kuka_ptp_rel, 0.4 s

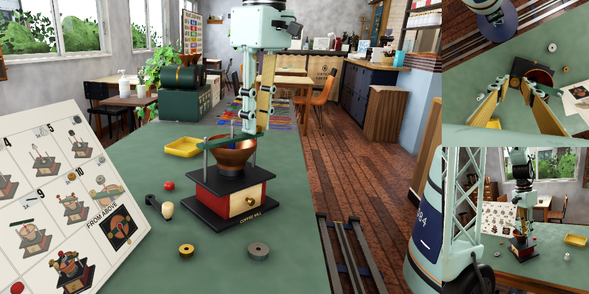R joints 1 19 133 0 28 -149, 545 -12 202, 0 0 -100, 53 85 0, 38. Torso joints 145. Camera 503 674 380, 17 -93 -34, -98 -19 2

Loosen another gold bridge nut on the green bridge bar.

PTP_REL {A1 0.00, A2 0.01, A3 -0.03, A4 0.03, A5 0.06, A6 36.06}
